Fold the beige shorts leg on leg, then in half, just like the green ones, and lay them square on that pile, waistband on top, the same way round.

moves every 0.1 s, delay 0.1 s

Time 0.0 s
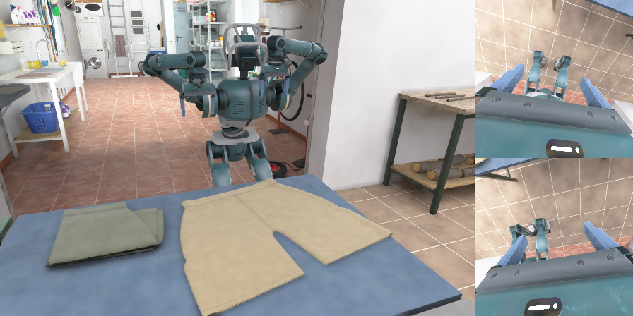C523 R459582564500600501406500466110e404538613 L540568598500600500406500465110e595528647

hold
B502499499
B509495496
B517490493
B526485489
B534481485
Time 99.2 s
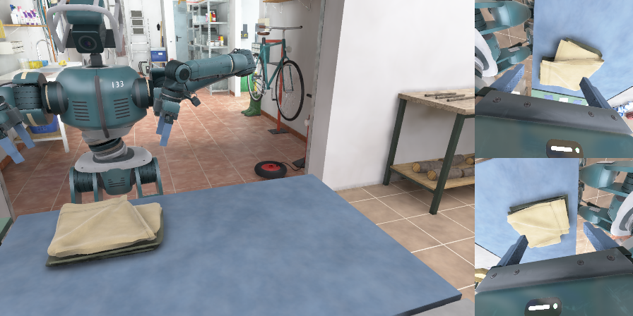C523 R351582453530595511467500594110e263547462 L439582485470595490533500406110e504529547

hold
hold
hold
hold
hold
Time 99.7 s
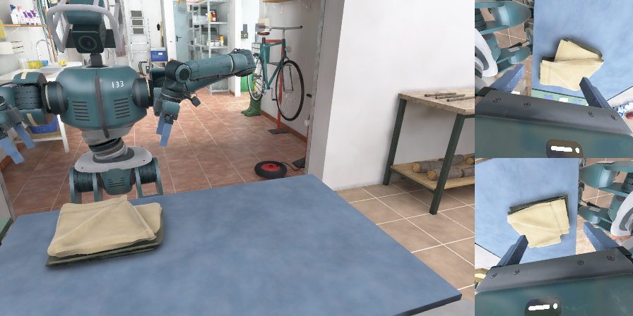C523 R351582453530595511467500594110e263547462 L439582485470595490533500406110e504529547

done
